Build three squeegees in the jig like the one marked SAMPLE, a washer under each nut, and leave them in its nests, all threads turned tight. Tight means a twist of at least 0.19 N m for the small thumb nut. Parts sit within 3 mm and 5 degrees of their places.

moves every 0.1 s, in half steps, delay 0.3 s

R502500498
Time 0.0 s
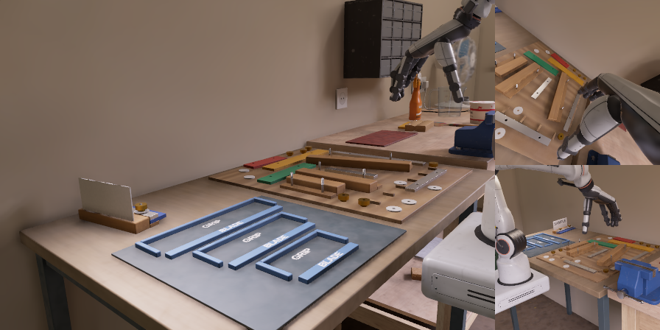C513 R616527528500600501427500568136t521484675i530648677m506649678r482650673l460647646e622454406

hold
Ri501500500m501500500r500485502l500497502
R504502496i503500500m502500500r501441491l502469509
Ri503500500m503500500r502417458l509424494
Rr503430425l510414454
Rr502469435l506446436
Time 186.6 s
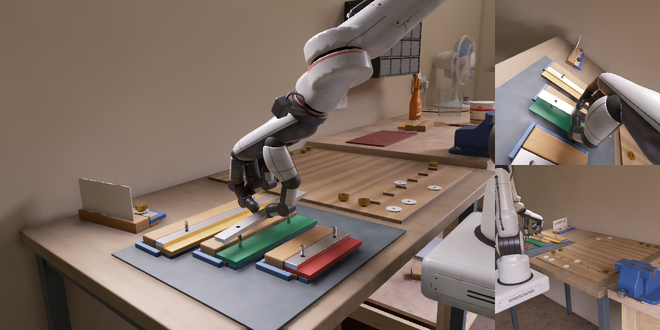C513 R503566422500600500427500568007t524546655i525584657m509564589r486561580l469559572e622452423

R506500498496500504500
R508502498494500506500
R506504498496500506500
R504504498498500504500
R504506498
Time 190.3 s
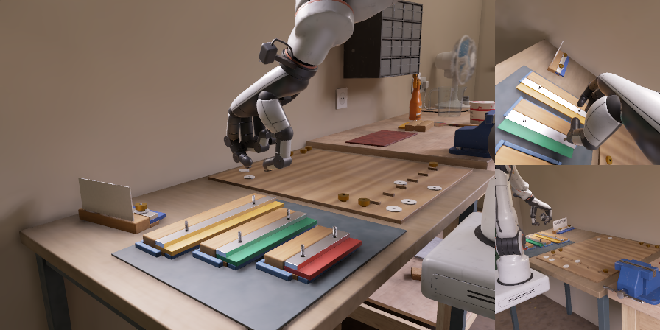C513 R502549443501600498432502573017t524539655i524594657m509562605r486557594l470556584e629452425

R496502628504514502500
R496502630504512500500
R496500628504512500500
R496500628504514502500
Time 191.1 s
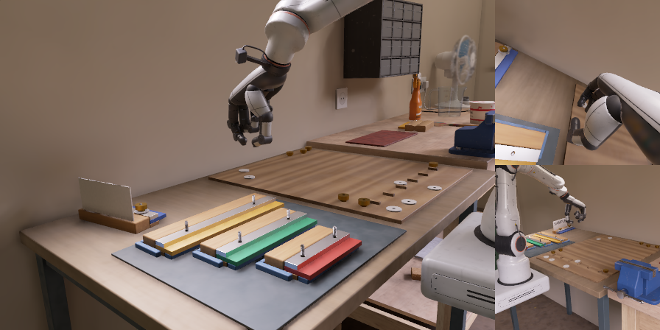C513 R499549499501600498446503584017t524539655i524594657m509562605r486557594l470556584e612453431

R499538566504506502500
R500554540504504500500
R503568518
R502572504504502502500
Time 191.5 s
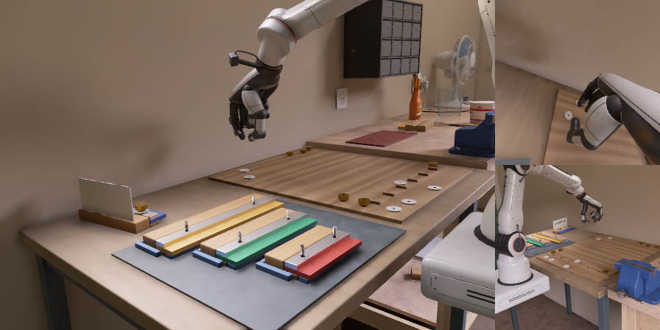C513 R497552523501600498453502588017t524539655i524594657m509562605r486557594l470556584e603456440

R502566496
R502552494
R502532496
R502516498
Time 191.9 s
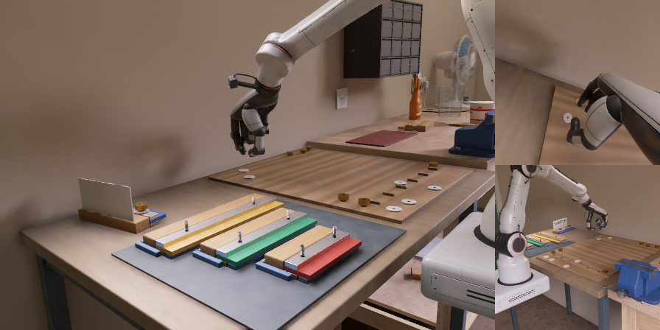C513 R497566527501600499454502589017t524539655i524594657m509562605r486557594l470556584e598459444

R504508498
hold
hold
hold
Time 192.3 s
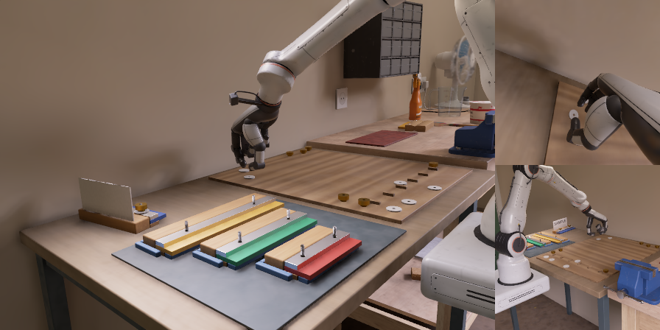C513 R497572526500600499454501589017t524539655i524594657m509562605r486557594l470556584e597459445

R502500498
hold
R500500498
hold
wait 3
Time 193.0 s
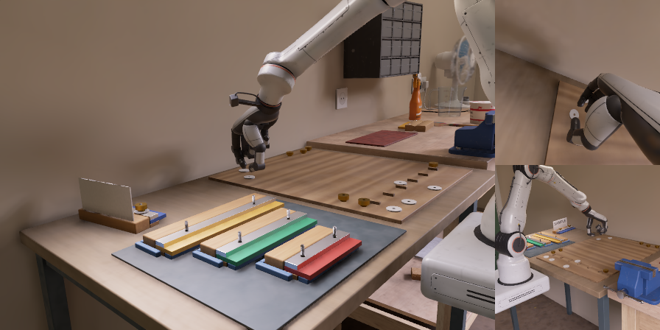C513 R497573526500600499454501589017t524539655i524594657m509562605r486557594l470556584e596460445

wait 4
R504508502
R506516506500498500500
R506524506
R506524504
R504520502
R504514500
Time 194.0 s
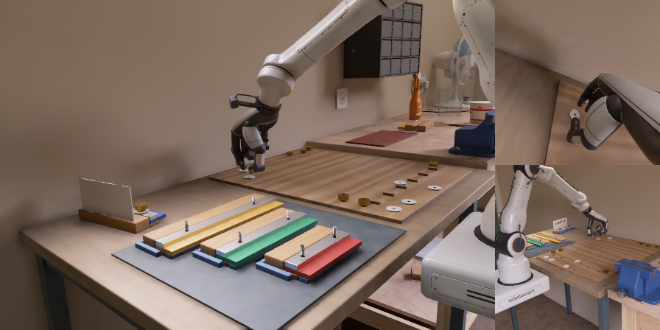C513 R497574527500600499454501589017t524539655i524594657m509562605r486557594l470556584e596460445

hold
hold
hold
Ri499501500
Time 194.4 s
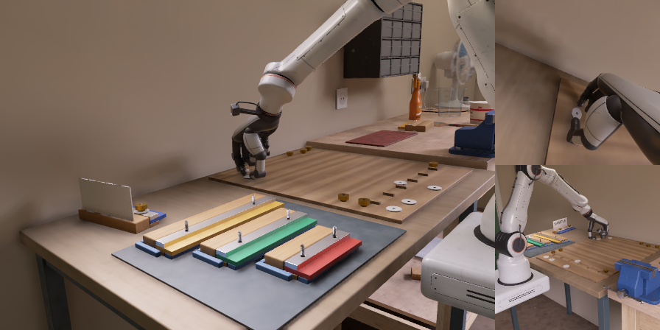C513 R497579528500600499453501588017t524539655i524594657m509562605r486557594l470556584e594461447

R502502498t501504500i500497500
Rt501506500i501495500
hold
R504502498i501494500
Ri500495500
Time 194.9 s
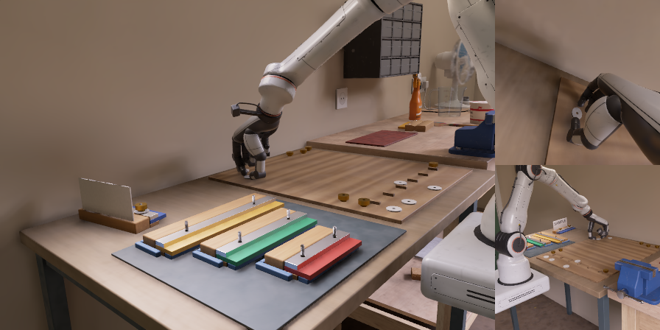C513 R497579528500600499453501588013t524542655i524592657m509562605r486557594l470556584e594461447

Rt499501500i500495500
Rt500499499i500498499
R504504498500498500500t500502498i500497498m500500497r500500497l500500497
Rt501504497i501495497m500499495r500500496l501500496
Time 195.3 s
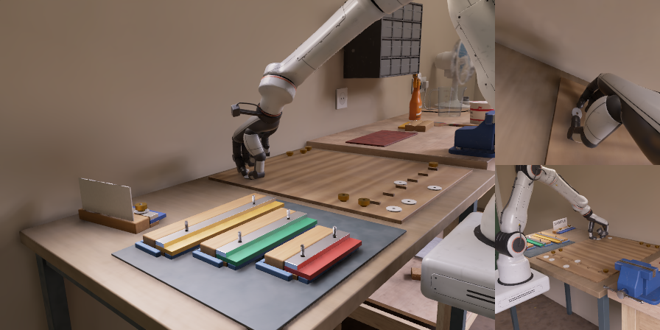C513 R497578528500600499453501588009t525544655i525588657m509562605r486557594l470556584e594461447

Rr500500496
Rt501507498i501494498m500500495r500500496l501501496
Rt500507498m500500495r500500496
Rr500501496l500501497
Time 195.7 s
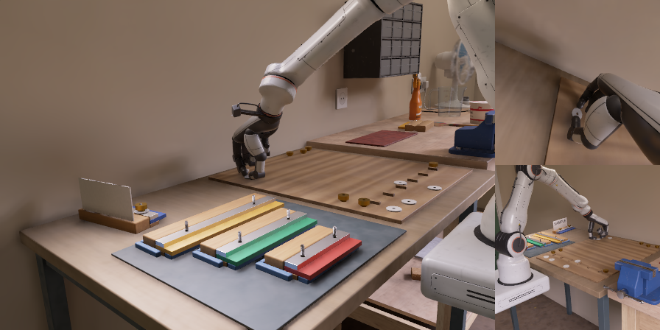C513 R497579528500600499453501588010t525543654i525587656m509561601r486557590l470556581e594461447

Rm500500496r500501496l500501497
R502498498m500500496r499501496l500501497
R502494498
R502484498m500501496r499501497l500501497
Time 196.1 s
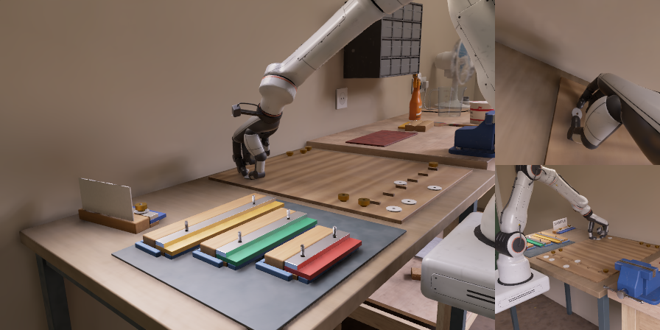C513 R497579528500600499453501588009t525544655i525587657m509561595r486558585l470557577e594461447

R502470498
R502454498
R504442498m500502499r500502498l500501499
R504428498
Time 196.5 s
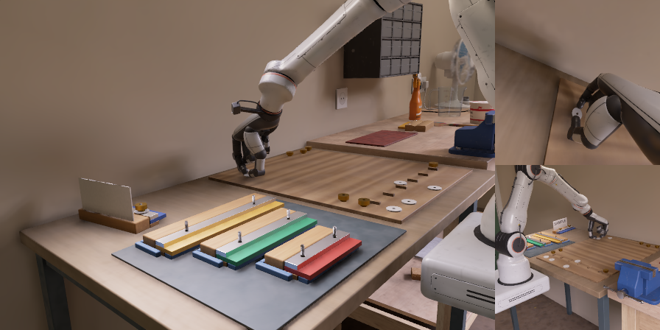C513 R497575528500600499452501588010t525544655i525587657m509562590r486558581l469559573e596460446

R502424496502500500500
R501426486
R503438470
R504454444
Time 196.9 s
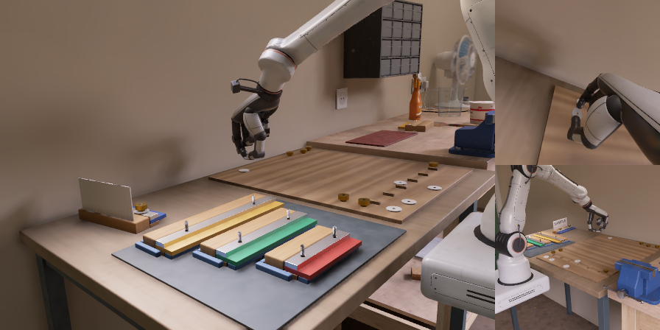C513 R497560528500600500453500588011t525544655i525587657m509564589r486560579l469560572e601457442

R503472420
R504486398500502500500
R505496384
R505502374
